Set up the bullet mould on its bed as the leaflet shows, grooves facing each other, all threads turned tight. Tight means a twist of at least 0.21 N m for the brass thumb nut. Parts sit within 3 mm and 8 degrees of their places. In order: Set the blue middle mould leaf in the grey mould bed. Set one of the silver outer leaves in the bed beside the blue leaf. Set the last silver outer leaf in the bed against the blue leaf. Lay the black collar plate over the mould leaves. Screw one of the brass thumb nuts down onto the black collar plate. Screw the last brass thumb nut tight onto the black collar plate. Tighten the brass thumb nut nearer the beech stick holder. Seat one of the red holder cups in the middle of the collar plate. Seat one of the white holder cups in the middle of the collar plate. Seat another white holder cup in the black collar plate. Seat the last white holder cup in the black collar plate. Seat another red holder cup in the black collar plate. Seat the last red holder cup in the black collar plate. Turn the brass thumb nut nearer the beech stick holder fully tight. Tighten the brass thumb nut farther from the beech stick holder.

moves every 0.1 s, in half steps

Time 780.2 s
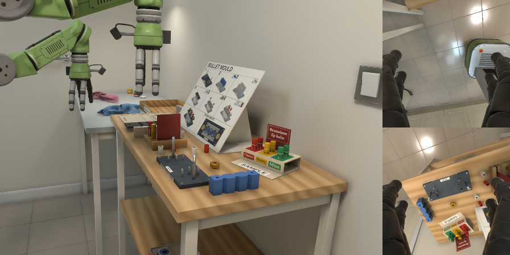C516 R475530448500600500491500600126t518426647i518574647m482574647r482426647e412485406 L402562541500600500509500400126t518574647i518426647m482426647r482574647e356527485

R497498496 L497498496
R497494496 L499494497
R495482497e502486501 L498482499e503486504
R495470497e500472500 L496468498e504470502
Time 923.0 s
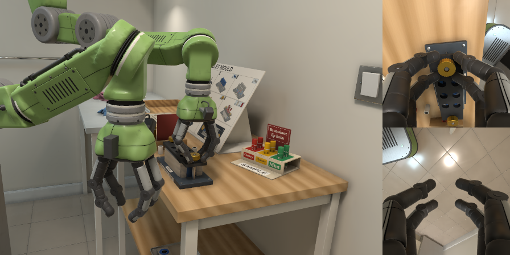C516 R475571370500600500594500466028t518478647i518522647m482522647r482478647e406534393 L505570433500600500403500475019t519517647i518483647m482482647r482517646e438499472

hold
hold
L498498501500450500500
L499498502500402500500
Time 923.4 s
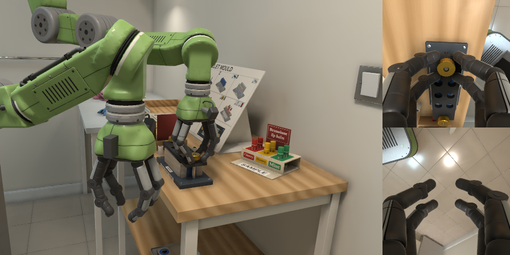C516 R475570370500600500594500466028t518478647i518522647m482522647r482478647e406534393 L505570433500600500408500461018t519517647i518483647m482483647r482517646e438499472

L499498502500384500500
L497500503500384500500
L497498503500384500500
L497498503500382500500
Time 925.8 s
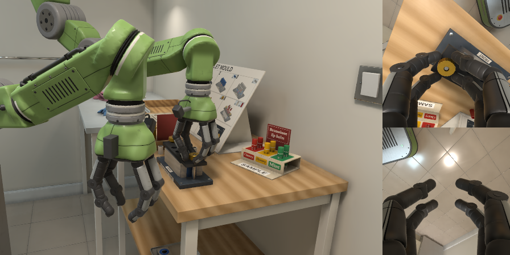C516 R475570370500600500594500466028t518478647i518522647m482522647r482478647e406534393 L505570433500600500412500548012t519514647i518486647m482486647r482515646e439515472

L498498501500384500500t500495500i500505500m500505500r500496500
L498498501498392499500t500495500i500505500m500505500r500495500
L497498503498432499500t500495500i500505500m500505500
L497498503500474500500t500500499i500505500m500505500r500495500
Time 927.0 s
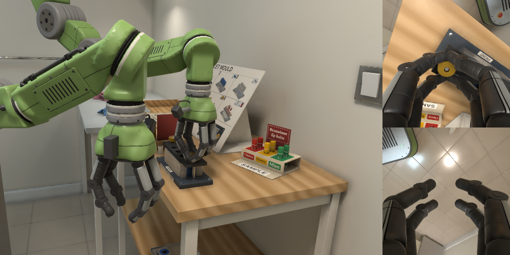C516 R475571370500600500594500466028t518478647i518522647m482522647r482478647e406534393 L505570433500600500427500569000t519506645i518495646m482496645r482507646e438515472

L497496503500616500500t499490495
L497496503500616500500
L497498503500616500500
L497498503500616500500
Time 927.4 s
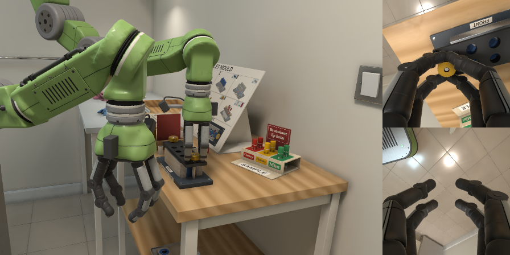C516 R475571370500600500594500466028t518478647i518522647m482522647r482478647e406534393 L505570433500600500505500600000t519506645i518495646m482496645r482507646e438514472

Re502500499 L499496504500618500500e502482499
L499496504500618500500
L499496504500616500500
L497496503500616500500t500490495
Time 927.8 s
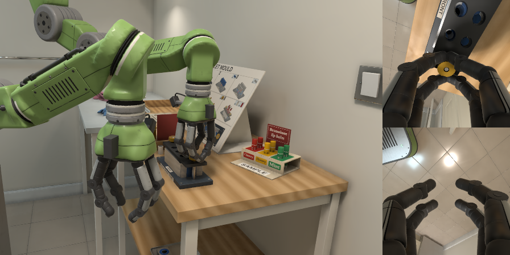C516 R475570370500600500594500466028t518478647i518522647m482522647r482478647e406535393 L505570433499600500580500560000t519506645i518495646m482499644r482505645e438511472

L499496504499616498500
L499496504499616498500r500484492
L499496504500616500500i500517491
L501496504500616500500
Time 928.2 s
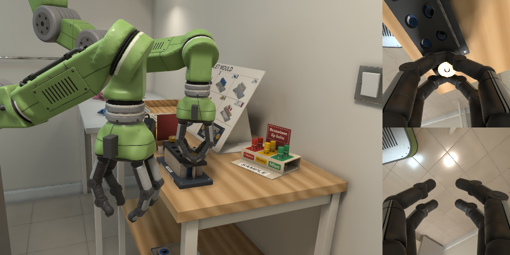C516 R475570370500600500594500466028t518478647i518522647m482522647r482478647e406535393 L505570433499600500597501477000t519503644i518497645m482499644r482505645e438509472

L501496502501616498500i500517491
L499496502501616498500
Re502500499 L499496502500616500500e504478499
L499496502498618499500
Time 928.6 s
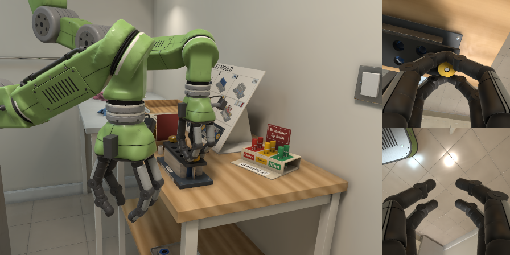C516 R475570370500600500594500466028t518478647i518522647m482522647r482478647e406535393 L505570433500600500555501417000t519503644i518497645m482499644r482505645e438506472

L499496502498616499500
L499496502500616500500
L499496502500618500500
L498496499501616498500t499492496r500483491
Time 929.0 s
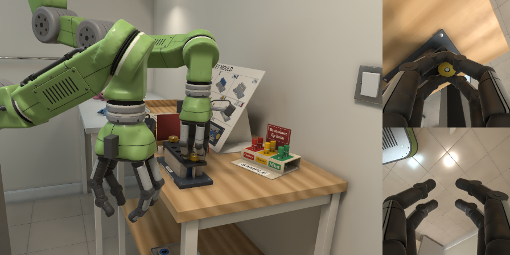C516 R475570370500600500594500466028t518478647i518522647m482522647r482478647e406535393 L505570433499600500471500404000t519503644i518497645m482499644r482505645e438503472

L498496501498616499500
L498496501498618499500
L498496501500610500500
L496496501500576500500t499497498i500510494m500508496r500490494
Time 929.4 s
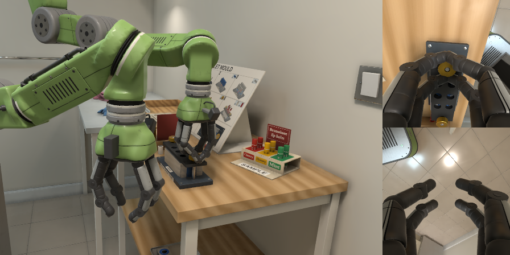C516 R475571370500600500594500466028t518478647i518522647m482522647r482478647e406535393 L505570433500600500409500459000t519503644i518497646m482499644r482505645e438500472

L496496501500538500500t499507501i500497499m500495500r500502499
L496496501500514500500t499513503i500487501m500485503r500511501
Lt499514503i500486501m500483503r500513502
Lt499512502i500486501m500484503r500513502
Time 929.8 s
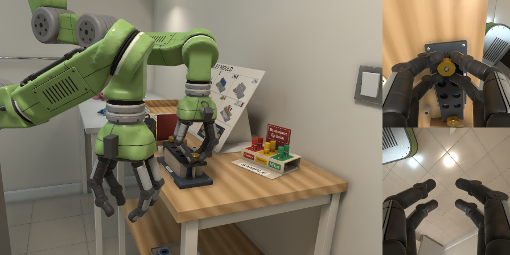C516 R475570370500600500594500466028t518478647i518522647m482522647r482478647e406535393 L505570433500600500403500475010t519514646i518488646m482489646r482512646e438499472

Lt500504501i500493501m500492501r500506501
L499500504500492500500i500499500m500498500r500501500
L499498504500450500500t500498500m500502500
L497498503500406500500
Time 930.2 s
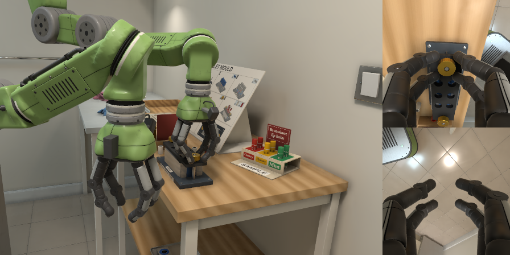C516 R475571370500600500594500466028t518478647i518522647m482522647r482478647e406535393 L505570433500600500412500452019t518517647i518482646m482482647r482518647e438500472

L497500503500386500500i500501500
L498500501500384500500
L498498501500382500500
L498498501501382498500
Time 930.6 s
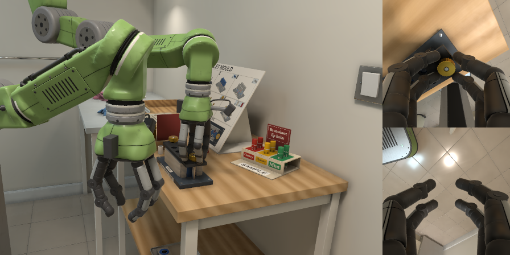C516 R475570370500600500594500466028t518478647i518522647m482522647r482478647e406535393 L505570433500600500481500402018t518517647i518483646m482483647r482517647e438503472

L499498502501384498500
L498498501500384500500
L497498503500382500500
L497498503500382500500
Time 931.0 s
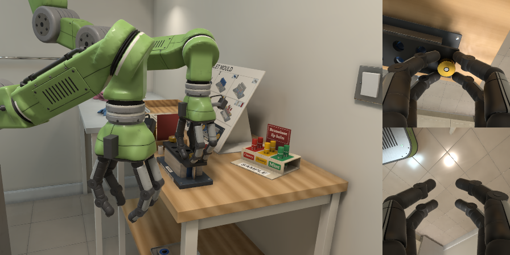C516 R475571370500600500594500466028t518478647i518522647m482522647r482478647e406535393 L505570433500600500564500423018t518517647i518483646m482483647r482517647e438507472

L498498501500382500500
L498498501500382500500
L498500501500382500500
L499498502500384500500
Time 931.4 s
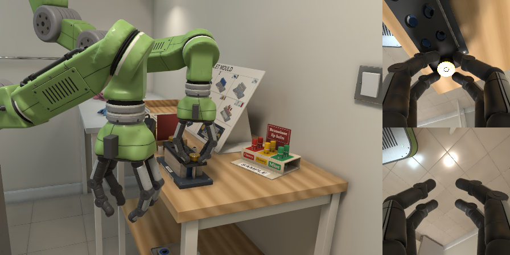C516 R475570370500600500594500466028t518478647i518522647m482522647r482478647e406535393 L505570433500600500599500489018t518517647i518483646m482483647r482517647e438509472

L499498502500382500500
L497498503500382500500
L497498503500382500500
L498498501500382500500
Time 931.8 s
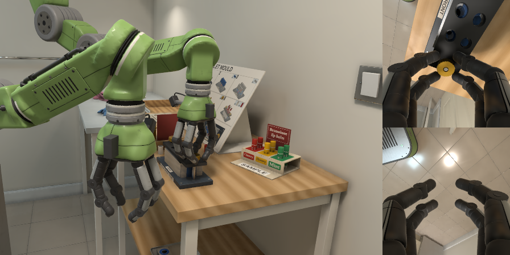C516 R475570370500600500594500466028t518478647i518522647m482522647r482478647e406535393 L505570433500600500563500577018t518517647i518483646m482483647r482517647e438512472

L498498501500384500500
L498500501500384500500
L498498501500382500500
L498498501500382500500
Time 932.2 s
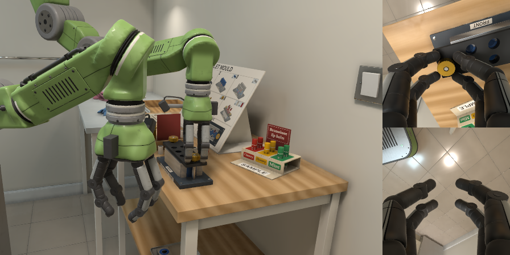C516 R475571370500600500594500466028t518478647i518522647m482522647r482478647e406535393 L505570433500600500481500598018t518517647i518483646m482483647r482517647e438514472

L497498503500382500500
L497498503500382500500t500497500i500502500m500504500r500497500
L499498502500382500500t500494500i500504500m500506500r500495500
L499498502500384500500i500504500
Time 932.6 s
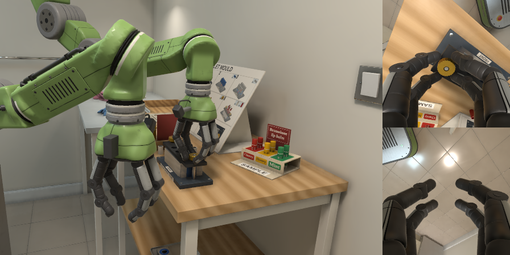C516 R475570370500600500594500466028t518478647i518522647m482522647r482478647e406535393 L505570433500600500418500557014t518514647i518484646m482486647r482515647e439515472

L497500503500382500500t500494500i500505500m500506500r500495500
L498498501501390498500t500494500i500505500m500506500r500495500
L498498501501432498500t500494500i500505500m500506500r500495500
L498498501500476500500t500500499i500505500m500506499r500495500
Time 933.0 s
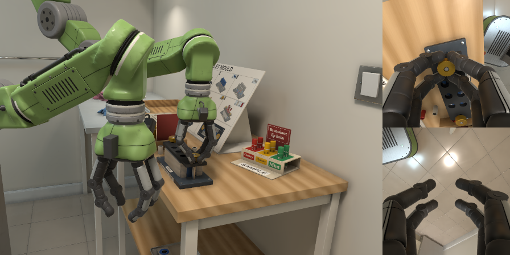C516 R475570370500600500594500466028t518478647i518522647m482522647r482478647e406535393 L505570433500600500401500488003t518508647i518490647m482491648r482510647e438516471

Li500505500r500495500
Li500505500r500499500
L497498503498508499500t500493498i500506497m500509496r500493497
L497498503498548499500t500487496i500513493m500516492r500486493
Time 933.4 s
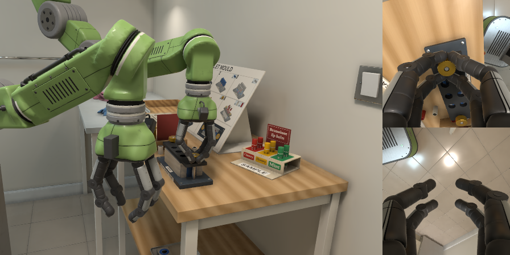C516 R475571370500600500594500466028t518478647i518522647m482522647r482478647e406535393 L505570433500600500400500492000t519508646i518493647m482495647r482508647e439516472

L497498503500592500500t500485494i500515491m500518490r500483491
L497498503500614500500t500490495i500513493m500515492r500485492
L498498501500616500500t500490495i500515492m500516492r500484492
L498498501500618500500t500489495i500517491m500518491r500482491
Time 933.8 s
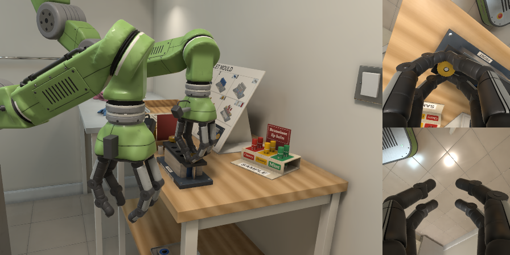C516 R475571370500600500594500466028t518478647i518522647m482522647r482478647e406535393 L505570433500600500427500568000t519504645i518493646m482496646r482507646e438515472

L497498503500616500500t499488494i500518490m500519490r500481490
L497498503500616500500
L497498503500618500500i500519490
L497496503500618500500e502486501
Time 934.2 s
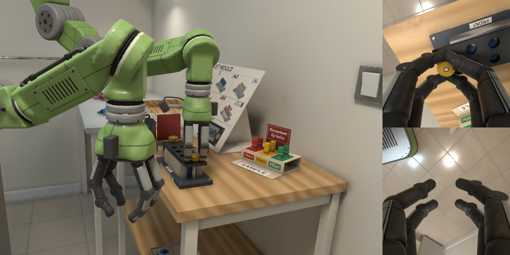C516 R475571370500600500594500466028t518478647i518522647m482522647r482478647e406535393 L505570433500600500495500600000t519504645i518493646m482496646r482507646e438514472

L497498503500616500500
L497498503500616500500
L497496503500616500500
L499496504500616500500
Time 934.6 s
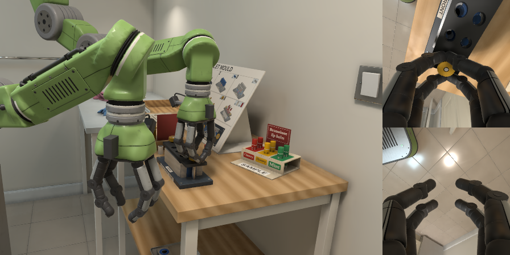C516 R475571370500600500594500466028t518478647i518522647m482522647r482478647e406534393 L505570433500600500580500560000t519504645i518493646m482496646r482507646e438512472

L499498504500618500500
L497496503498618499500
L497496503498616499500
Re502500499 L499498504500616500500e502480499
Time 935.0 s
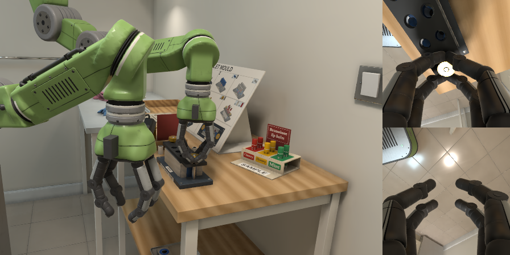C516 R475571370500600500594500466028t518478647i518522647m482522647r482478647e406534393 L505570433500600500598500478000t519504645i518493646m482496646r482507646e438510472

L499496504501616498500
L497496503501618498500
L499496504500616500500
L499496502500616500500
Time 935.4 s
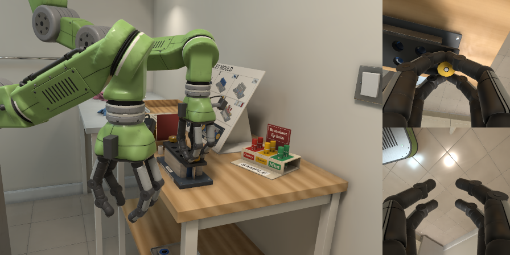C516 R475571370500600500594500466028t518478647i518522647m482522647r482478647e406534393 L505570433500600500546500411000t519504645i518493646m482496646r482507646e438507472

L499496502500616500500
L497496503498618499500
L499496504498616499500
L499496502500616500500
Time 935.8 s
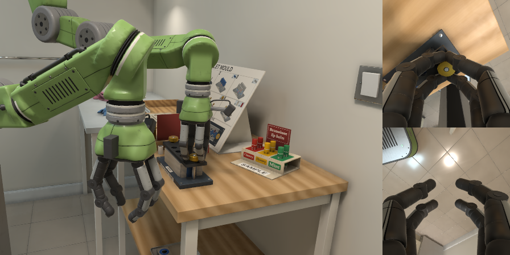C516 R475571370500600500594500466028t518478647i518522647m482522647r482478647e406534393 L505570433500600500461500408000t519504645i518493646m482496646r482507646e438504472

L498496501500616500500
L497496503500616500500
L499496504498610499500t500489494i500518491
L497496503498578499500t500494497i500512494m500511494r500488494
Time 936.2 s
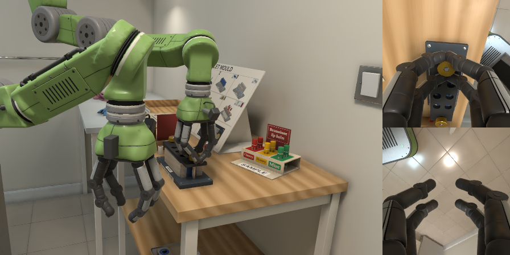C516 R475571370500600500594500466028t518478647i518522647m482522647r482478647e406534393 L505570433500600500406500465000t519504645i518493646m482496646r482507646e438501472

L497496503500540500500t500505499i500500498m500498498r500500498
Lt499512501i500491500m500488500r500509500
Lt499512502i500491501m500487501r500509501
L498496501500500500500t499511502i500490502m500488502r500509501
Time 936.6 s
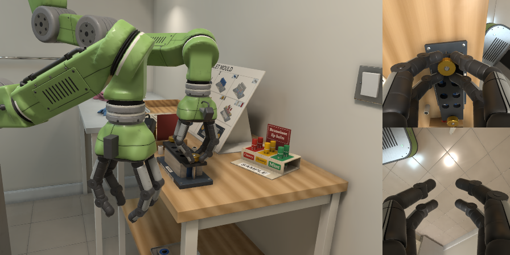C516 R475570370500600500594500466028t518478647i518522647m482522647r482478647e406534393 L505570433500600500403500475013t518515647i518486646m482486646r482514646e438500472

Li500495501m500493501r500504501
Lt500501500i500498500m500498500
L497500503500492500500t500501500i500498500m500498500r500502500
L497500503500452500500t500506500i500493500m500493500r500508500
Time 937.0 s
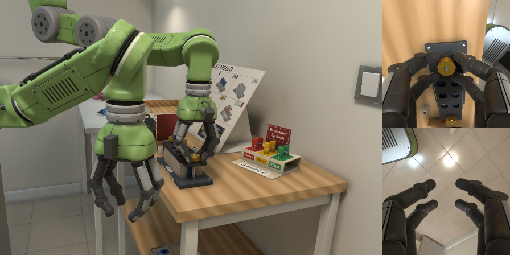C516 R475571370500600500594500466028t518478647i518522647m482522647r482478647e406534393 L505570433500600500405500468020t518518647i518482647m482482647r482518647e438500472

L497500503500408500500t500508500i500491500m500492500r500509500
L498500501500388500500i500493500m500493500
L498500501501384498500
L498500501501384498500
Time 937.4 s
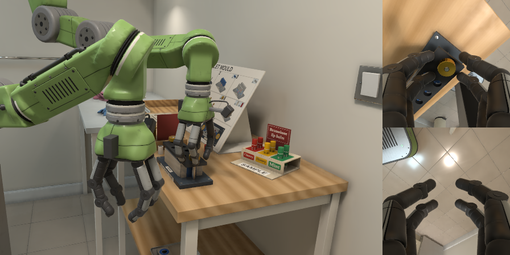C516 R475570370500600500594500466028t518478647i518522647m482522647r482478647e406534393 L505570433500600500459500409036t518526647i518474647m482474647r482525647e438504472

L498500501500384500500
L498500501500384500500
L498500501500382500500
L498500501500384500500
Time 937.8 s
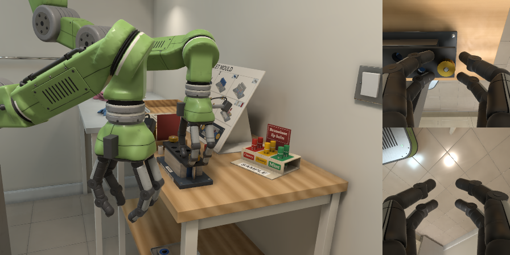C516 R475570370500600500594500466028t518478647i518522647m482522647r482478647e406534393 L505570433500600500534500406036t518526647i518474647m482474647r482526647e438507472

L497500503500384500500
L497500503501384498500
L498500501500384500500i500499500
L499500498500382500500
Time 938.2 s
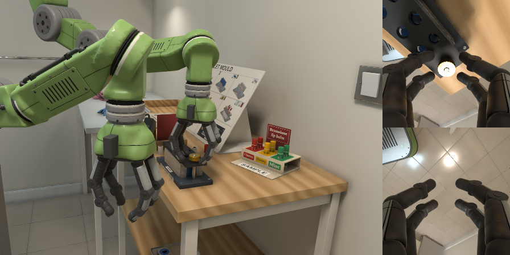C516 R475570370500600500594500466028t518478647i518522647m482522647r482478647e406534393 L505570433500600500597500475036t518526647i518474646m482474647r482526647e438509472

L501500496500382500500
L502498494500384500500
L505498495501384498500
L509498498501384498500
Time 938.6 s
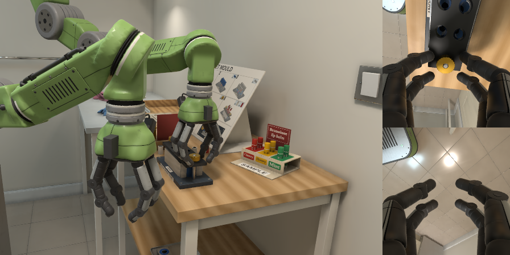C516 R475571370500600500594500466028t518478647i518522647m482522647r482478647e406534393 L506570431500600501581500558036t518526647i518474646m482473647r482526647e439510471

L508498502498382499500
L509500506498382499500
L509500511500384500500t501500499
L508500517500384500500
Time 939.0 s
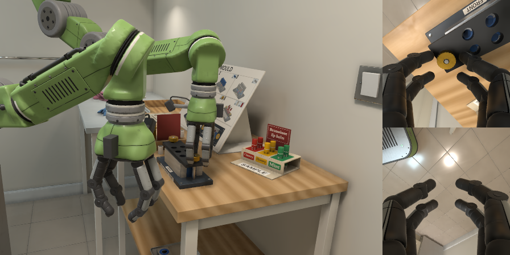C516 R475570370500600500594500466028t518478647i518522647m482522647r482478647e406534393 L509571433500600500507500600036t518526647i518474646m482473647r482526647e441511471

L505498518500392500500
L501498513498432499500
hold
L498498501500496500500
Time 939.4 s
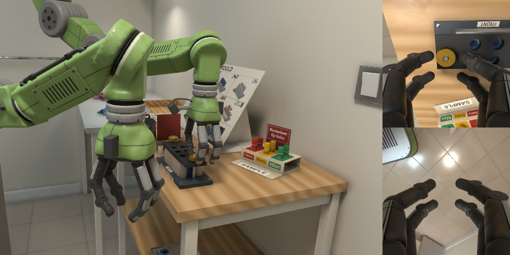C516 R475570370500600500594500466028t518478647i518522647m482522647r482478647e406534393 L509571434500600500467500594036t519526646i518474646m482474647r482526647e441512472

Lt499500501
L498498501
Lt500499500i500502500m500503500r500497500
Lt500493500i500508500m500509500r500491500
L498498501t500488500i500512500m500512500r500488500
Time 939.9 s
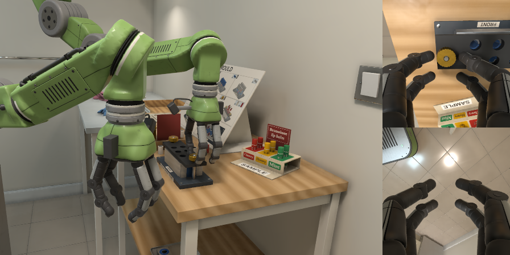C516 R475571370500600500594500466028t518478647i518522647m482522647r482478647e406534393 L509571434500600500467500594033t519525646i518476646m482476647r482523647e442512472

Lt500488500i500511500m500511500r500493500
Lt500495498i500509497m500509497r500491497
Lt500485493i500523489m500520490r500479490
Lt500476487i500536479m500530481r500468481
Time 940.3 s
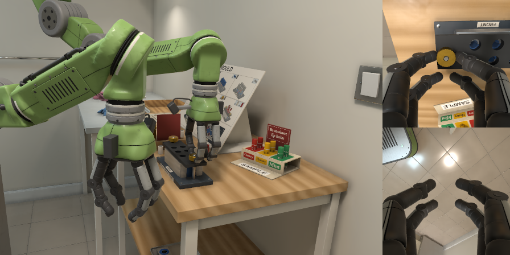C516 R475570370500600500594500466028t518478647i518522647m482522647r482478647e406534393 L509570434500600500467500594023t518519647i518480647m482488645r482513646e442512472

Lt500475486i500537478m500527482r500472482
Lt500472486i500539478m500525485r500474484
Lr500475485
L498496499501508498500
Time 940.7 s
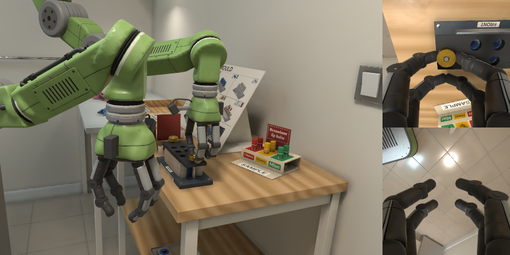C516 R475571370500600500594500466028t518478647i518522647m482522647r482478647e406534393 L509571434500600500467500594020t518518646i518482646m482495641r482505641e442512472

L500496494501542498500
L501496490500580500500
L497496487499598502500
L495498486500598500500
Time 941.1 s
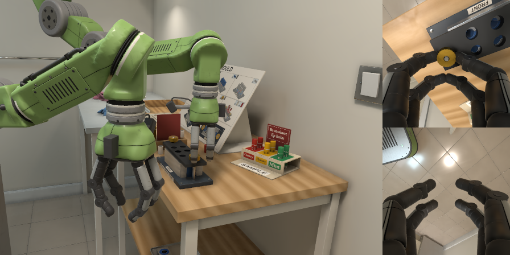C516 R475571370500600500594500466028t518478647i518522647m482522647r482478647e406534393 L510571432500600500516500599020t519518646i518482646m482495642r482505642e442510470

L494496490498582499500
L493496494500564500500
L493498494500552500500
L493496496500546500500
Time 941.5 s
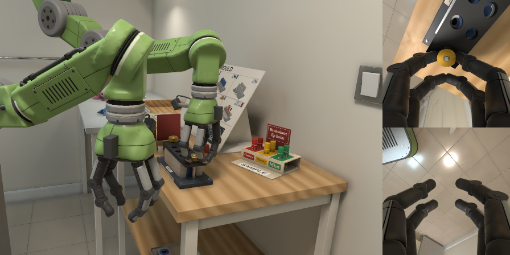C516 R475570370500600500594500466028t518478647i518522647m482522647r482478647e406534393 L509571430500600500563500578020t519518646i518482646m482495642r482505642e442509469

L494496498500530500500
hold
hold
L496496501500518500500
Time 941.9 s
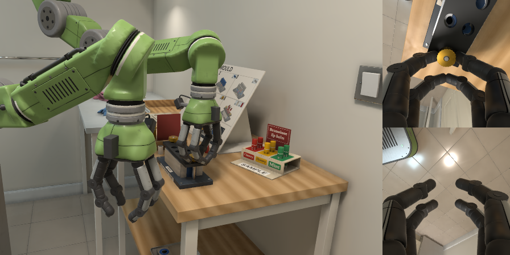C516 R475571370500600500594500466028t518478647i518522647m482522647r482478647e406534393 L508571429500600500573500569020t519518646i518482646m482495642r482505642e441509469

L494496498500532500500
L494496498500524500500
hold
hold
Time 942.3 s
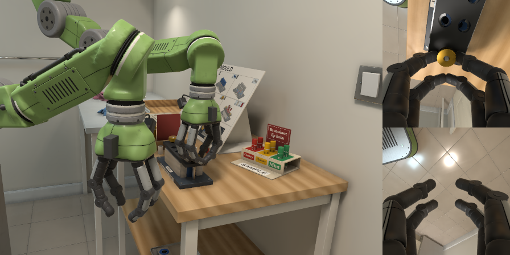C516 R475571370500600500594500466028t518478647i518522647m482522647r482478647e406534393 L508571429500600500583500556020t519518646i518482646m482495642r482505642e441509469

L492496500500536500500
Re502500499 L488494497500572500500e496490499
L484494498500586500500e494490498
Re502500499 L485494500501582498500e494492500
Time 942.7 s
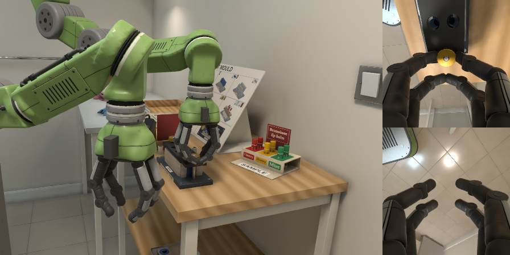C516 R475571370500600500594500466028t518478647i518522647m482522647r482478647e406534393 L506571428500600500598500518020t519518646i518482646m482495642r482505642e440508469

L489494501500552500500
L496494501500518500500
L498494501
hold
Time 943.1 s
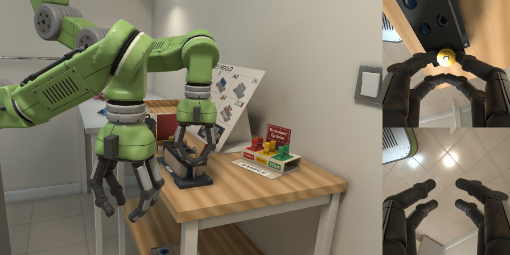C516 R475571370500600500594500466028t518478647i518522647m482522647r482478647e406535393 L505571428500600500600500495020t519518646i518482646m482495642r482505642e439508469

L498494501500504500500
L495494503500518500500
L493494502501530498500
L493496502501522498500
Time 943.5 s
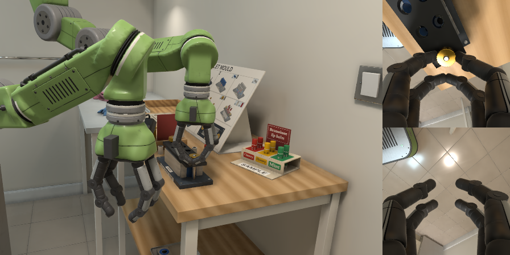C516 R475571370500600500594500466028t518478647i518522647m482522647r482478647e406535393 L504571428500600500598500481019t519517646i518482646m482495642r482505642e438508470

hold
L498494501502502501500
hold
hold
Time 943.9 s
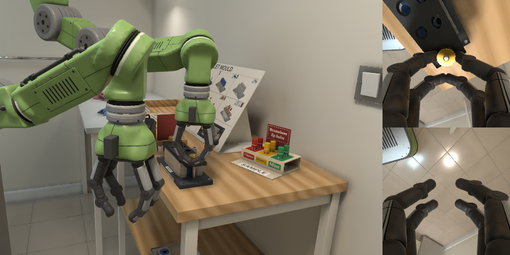C516 R475571370500600500594500466028t518478647i518522647m482522647r482478647e406535393 L504571428500600500598500479020t519517646i518482646m482495642r482505642e438508469

L495494503500518500500
L493494504500532500500
L493494502501526498500
hold
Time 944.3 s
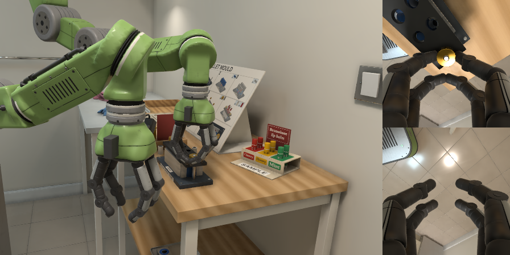C516 R475571370500600500594500466028t518478647i518522647m482522647r482478647e406535393 L503571428500600500593500464019t519517646i518482646m482495642r482505642e438508470

hold
L498494501500500500500i501539477
L497494503500506500500
L493494504500536500500
